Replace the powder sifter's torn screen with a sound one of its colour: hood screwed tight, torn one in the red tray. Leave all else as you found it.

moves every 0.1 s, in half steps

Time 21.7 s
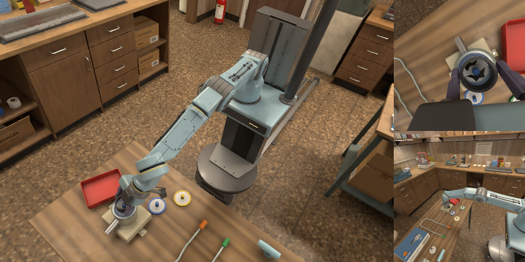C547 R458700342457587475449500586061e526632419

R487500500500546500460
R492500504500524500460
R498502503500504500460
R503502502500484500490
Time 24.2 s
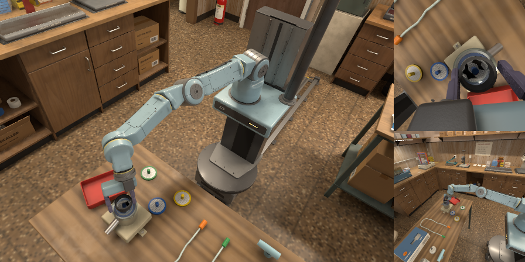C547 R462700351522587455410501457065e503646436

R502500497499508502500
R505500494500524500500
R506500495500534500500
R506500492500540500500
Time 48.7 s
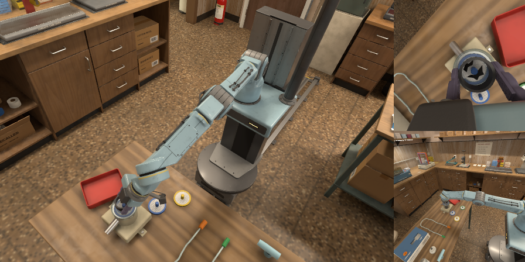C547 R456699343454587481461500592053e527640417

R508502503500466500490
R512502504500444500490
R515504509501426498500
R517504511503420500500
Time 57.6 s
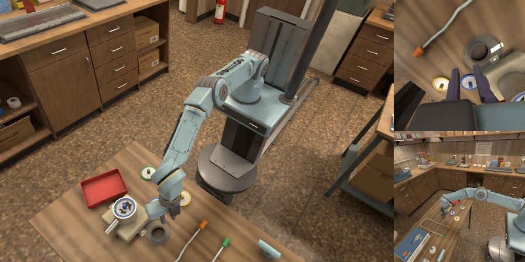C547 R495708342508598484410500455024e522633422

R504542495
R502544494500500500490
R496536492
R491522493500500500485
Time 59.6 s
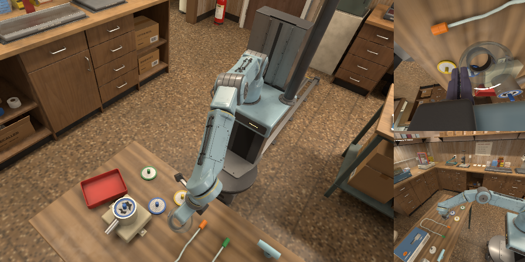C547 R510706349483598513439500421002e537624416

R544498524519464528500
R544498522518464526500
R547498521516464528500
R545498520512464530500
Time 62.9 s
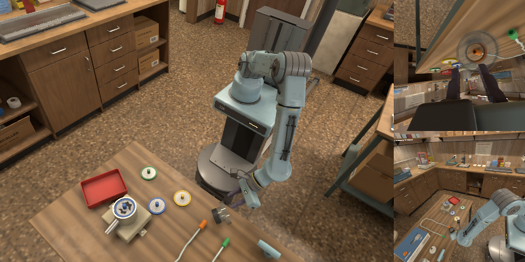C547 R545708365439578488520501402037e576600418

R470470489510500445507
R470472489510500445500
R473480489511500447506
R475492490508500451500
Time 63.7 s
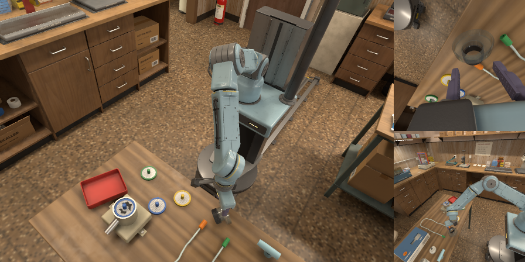C547 R535705361507600502520500402060e529607428

R481524495507500462505
R482522494507500462500
R479522494508500461505
R482522494508500461500
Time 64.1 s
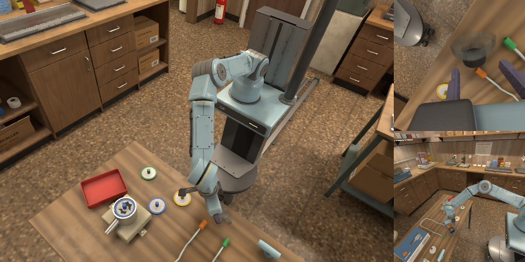C547 R531710360535594507520500402070e518623428

R484520495507500465500
R486514495505500474500
R492508497502500484500
hold
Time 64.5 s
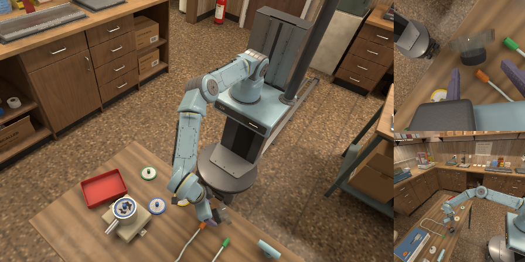C547 R528713358553584511520500402070e514636427

R500500500501500498500
hold
hold
hold
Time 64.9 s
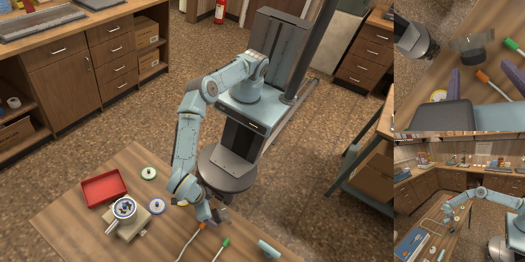C547 R528713358554584511520500402070e514637427

R508514506500494500500
R517528511500488500500
R524538508
R526540502500496500493
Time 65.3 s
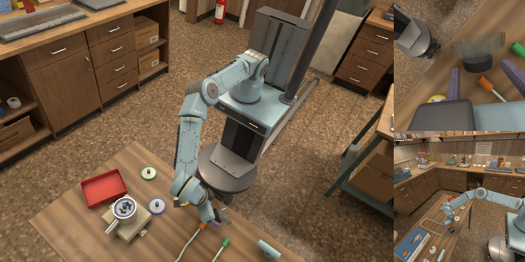C547 R532718360553584514525500403070e515639426

R522534497
R516522492500500500460
R508508493499502502460
R504502495499500502460
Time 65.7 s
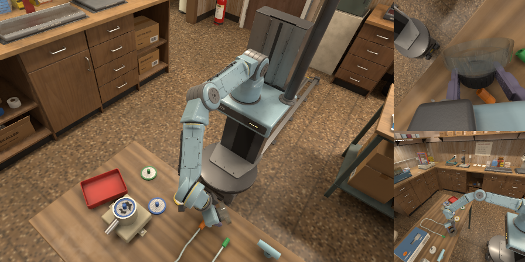C547 R535723359553584514526500403054e516642424

R501500498500500500490
R501500498500500500490
R500500500500500500490
hold
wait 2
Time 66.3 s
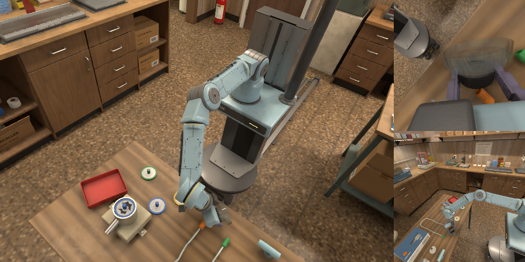C547 R535723359553584514526500403053e517642424

R500484500
R498466499499500502500
R491450495497500510500
R481450492495500519500
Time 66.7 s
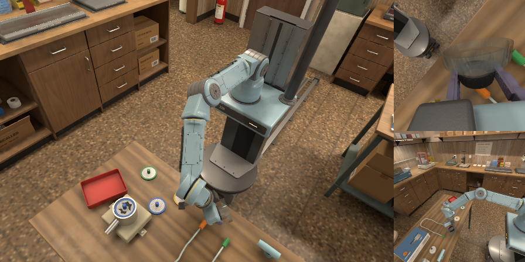C547 R534717358550586513526500403053e517636425

R468462485493500532500
R456476481490500543500
R452482477487500546500
R450482479486500547500e526452500
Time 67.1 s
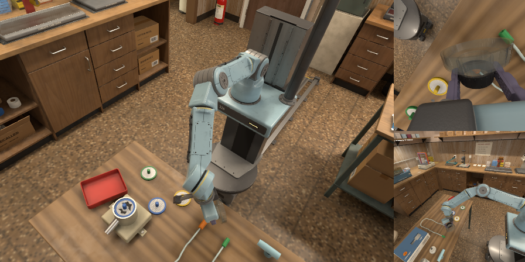C547 R526711355524597506526500403053e522625425

R450482479487500549500e530458498
R450480479487500549500
R450480479487500549500
R452480480487500549500
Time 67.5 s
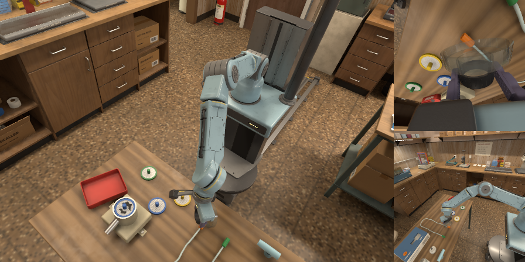C547 R515707350488599497526500403053e529616423

R452486477487500549500
R452494477487500549500
R450504479487500549500
R452510480486500547500
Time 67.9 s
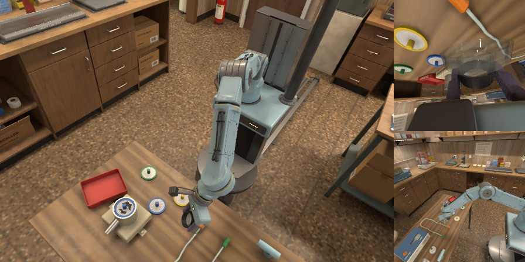C547 R505705345454588488526500403053e540614419

R453514479487500549500
R453514479487500549500
R455512480487500549500
R455512480487500549500
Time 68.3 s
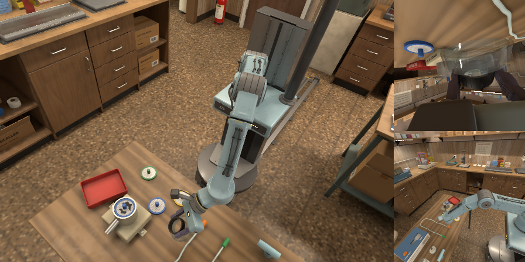C547 R494708341427565481526500403053e552622411

R455512480487500549500
R458514480489500547500
R468520485490500538500
R480528490492500527500
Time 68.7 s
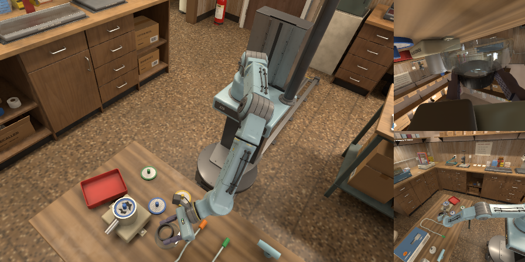C547 R486711337410537476526500403053e560639406

R488530496496500515500
R496528499
R502524501
R506520502
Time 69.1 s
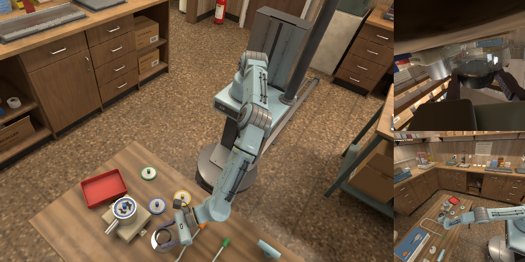C547 R484716336408531475526500403053e560648405

R509516502
R509516502
R504512501
R502508501
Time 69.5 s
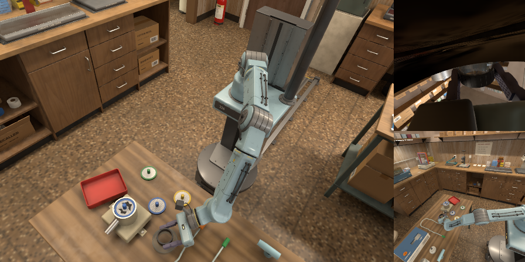C547 R486718336408530475526500403053e562649404

hold
hold
R499508502500500497515
hold
hold
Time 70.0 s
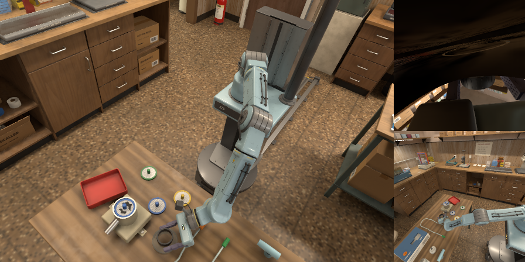C547 R486719337408530475526500403060e561650404

R500498500
R504492505501500498504
R509482512
R515466514
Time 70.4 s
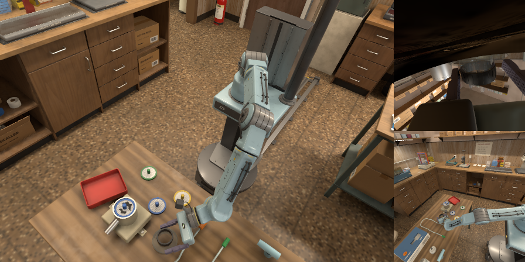C547 R487717338408531475526500403072e562646404

R521448512e518440504
R521444512501512488497e497432510
R512452517505528468500
R502466520506542454493
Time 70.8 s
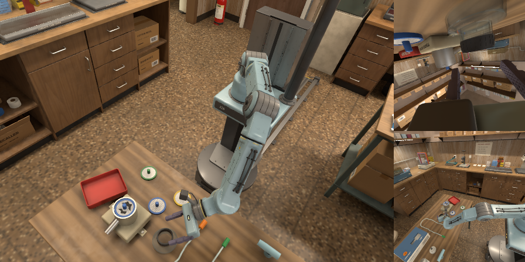C547 R491707341410541485516499401069e561633406

R500478520503546447500
R501484518499548443497
R500484520493548444500
R501484518489548443496
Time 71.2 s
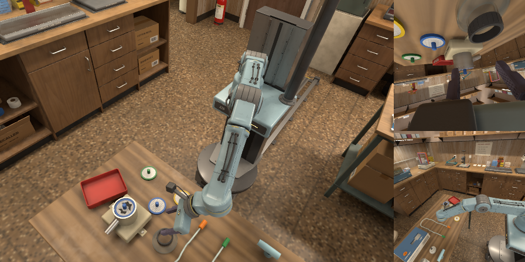C547 R491702345433573512481499402061e548631410

R502484514483550444500
R500482513478550447497
R499484512474550452500
R493482509470552457495
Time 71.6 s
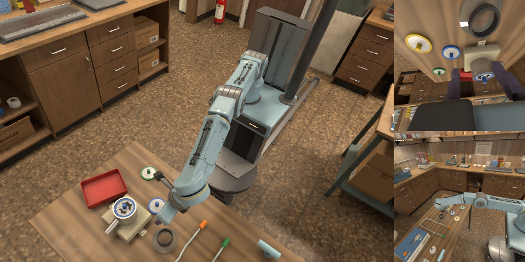C547 R491698348473595516446499416054e535635414

R484484508470554461500
R472484506469558468496
R461486505467564474500
R452490503469566481496
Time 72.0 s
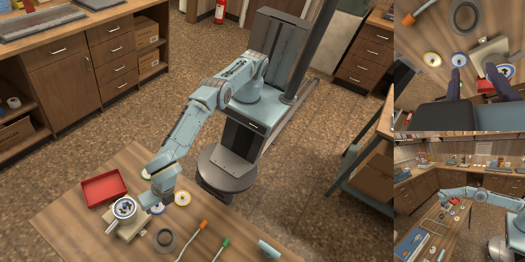C547 R486695349501600498415500447045e523632422

R440492502473566486500
R432494500475568493495
R426494501475570496500
R429496500476568499496
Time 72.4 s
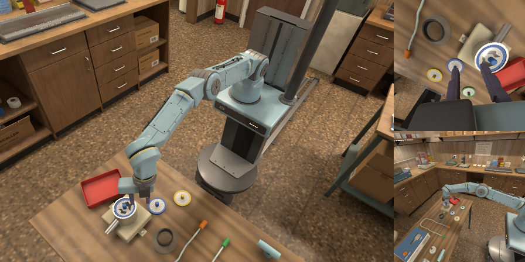C547 R472693349501597478400500495036e515630428

R432498500479562501500
R447502497485546503500
R465508490492526504500
R479512488496510502500
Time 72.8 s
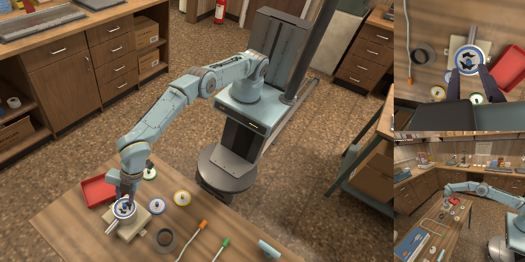C547 R460694348490594468405500530032e512631430

hold
R498502499500500500500
hold
hold
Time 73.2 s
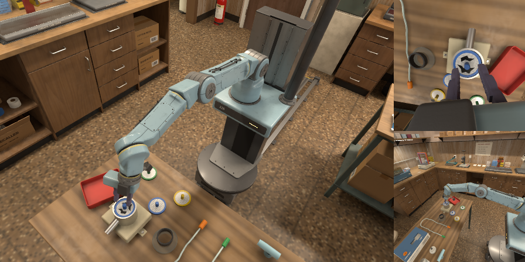C547 R459695347489594467405500531032e512635429

R499520502500500500497
R496538502500500500491
R492544501
R489536501500500500485
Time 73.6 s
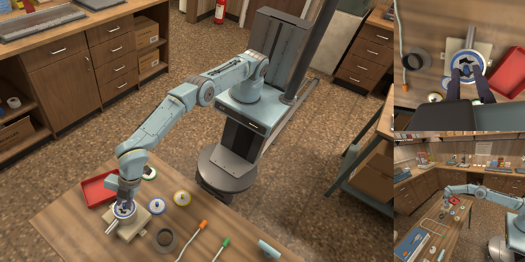C547 R458701348490594468405500531023e511639429

R490520503
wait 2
R500502500
R500502500500500500496
hold
R500500500
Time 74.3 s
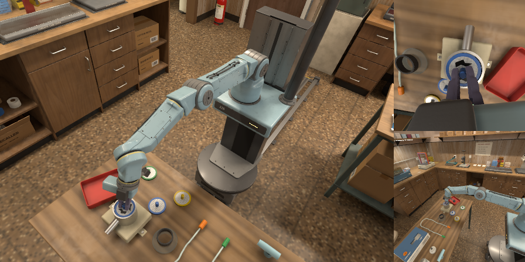C547 R457703348489594467405500531012e511642429

R500490500
R498476503500502500500
R484464518500512500500
R465462536500524500500
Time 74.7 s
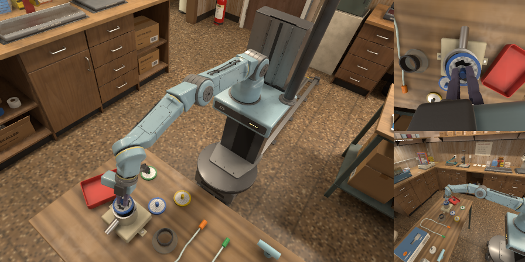C547 R454698350487594468407500537012e511638430

R440476557500540500500
R425492573500552500500
R416502582500558500500
R416506584500558500500
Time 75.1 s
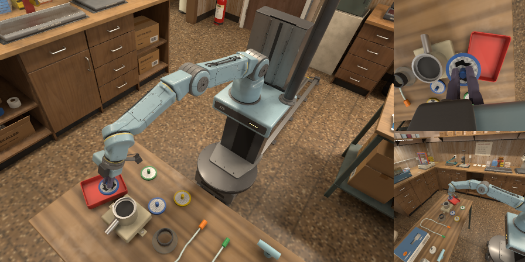C547 R438696366476594475428500569012e506631436

R429528571500550500500
R444552555500538500500
R468570531500522500500
R487570513500510500500
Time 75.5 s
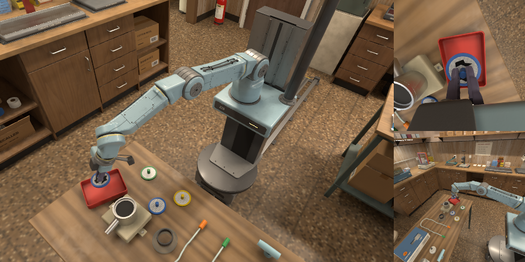C547 R428708376471594482447500585012e502638439

R498556503
R498538499
R498516499
hold
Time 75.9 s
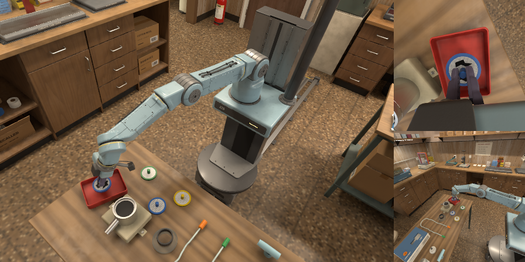C547 R428715376471594482447500585012e501645438

hold
hold
R500520500
R500540500
R500546500
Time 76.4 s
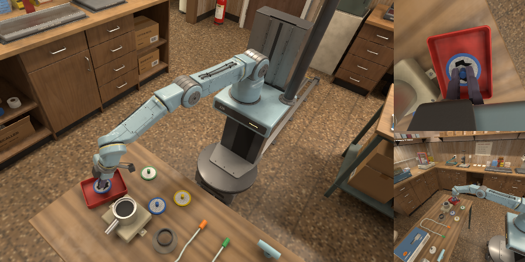C547 R428719377471594482447500585012e501648438

R500534500
R500520500
hold
hold
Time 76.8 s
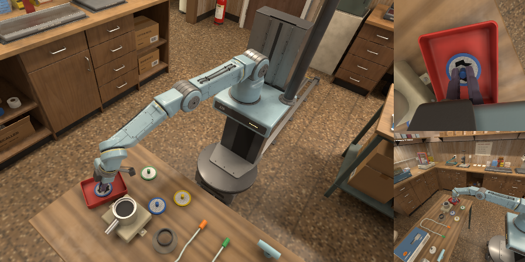C547 R428724376471594482447500585012e501652438

hold
hold
R500502500500500500514
hold
hold
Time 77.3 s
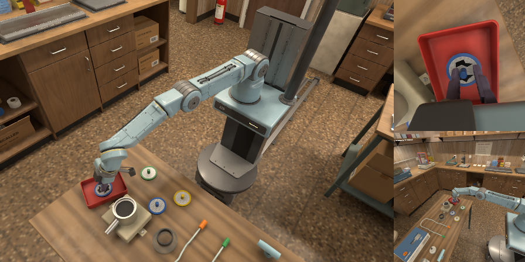C547 R428724377471594482447500585026e501652438

hold
R502490497
R505476494
R516456489500496500500
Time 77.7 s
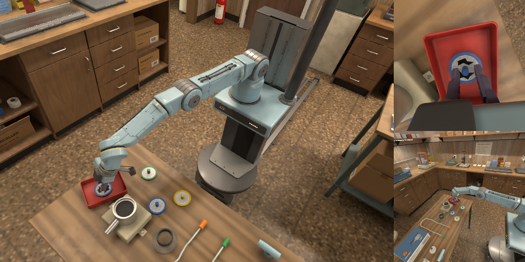C547 R429721376471594482447500585026e501650438

R534440489500490500500e508408503
R558442484500482500503e515390507
R580470479500474500500e525402504
R598494472500470500504e528420497
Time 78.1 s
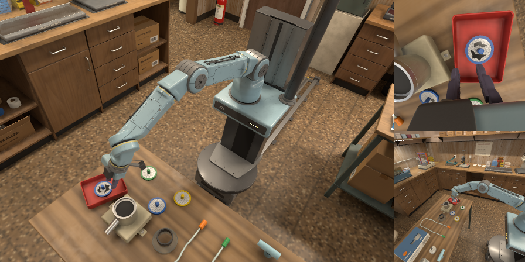C547 R440712372474594478437500578029e504630438

R609502471500466500500e532432495
R619500468500464500500e533440493
R621500468502462501500
R619500468502462501500
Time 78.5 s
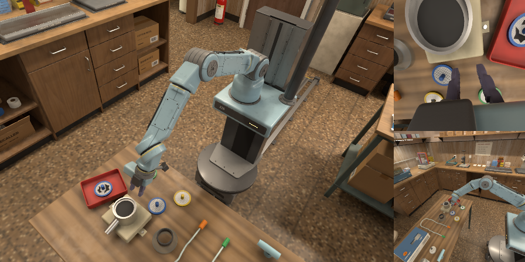C547 R468711365480594471417499555030e512616437

R605504473501466498503
R588508478500472497503
R555516485500482500500
R526522492500492500500
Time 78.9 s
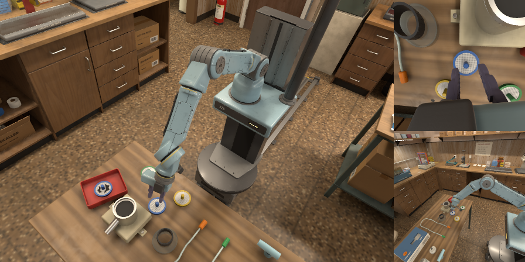C547 R484714361486594468408500540033e517612434

R510518497
hold
hold
hold
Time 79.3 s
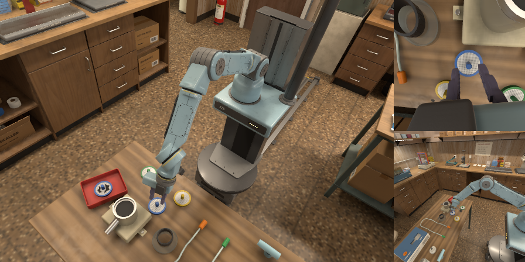C547 R485715361487594468408500539033e517613434

R496520502500500500497
R492540504500500500490
R489548504
R488536506500500500486
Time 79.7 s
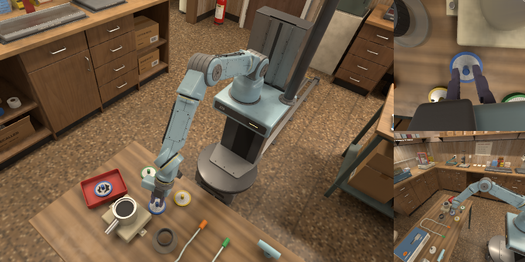C547 R483723361487594468408500539021e515618433

R492520504
R496506502
hold
hold
R500484500500500500496
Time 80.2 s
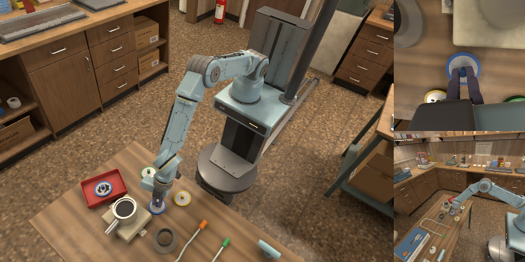C547 R482724362487594468408500539012e514620433

R500462500
R500428500
R497406500
R480394490500498500500
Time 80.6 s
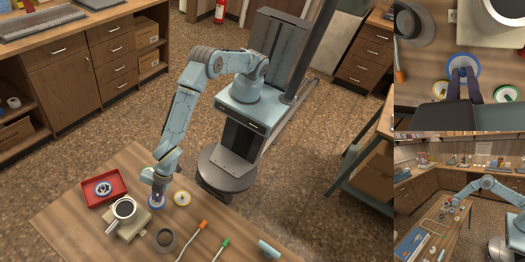C547 R482711362487594468408500539012e516611436

R462402480500496500500
R444432471500494500500
R436464465500494500500
R431482462500494500500
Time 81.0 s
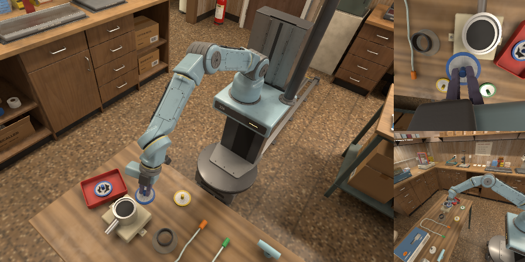C547 R471695356488594468407500536012e513613438

R445492467500494500500
R456500476500496500500
R459504478500496500500
R462510480
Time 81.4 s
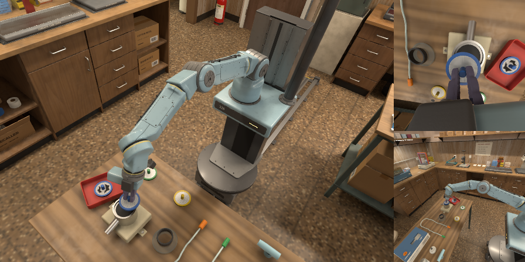C547 R460695350490594468405500532012e510629433

R475520486499498502500
R488524493
hold
R498504499
